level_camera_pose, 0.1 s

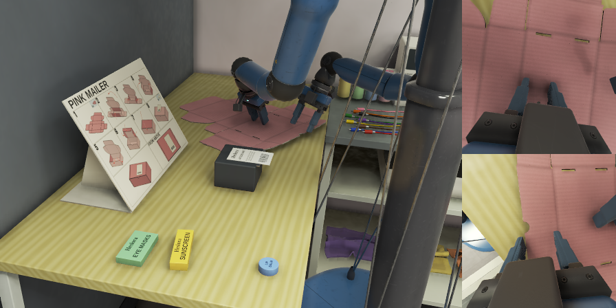R 260 583 1471, -38 91 -17, -77 -20 61, 54. L 123 597 1557, 32 88 34, 71 2 -70, 37. Base. Camera 617, 1 43 90, 100 -3 0
R565646618462591483423480561054 L531649639532588534571502430037 B500500500

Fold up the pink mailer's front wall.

R562640621452587491426465558051 L532654637532589532571500429041
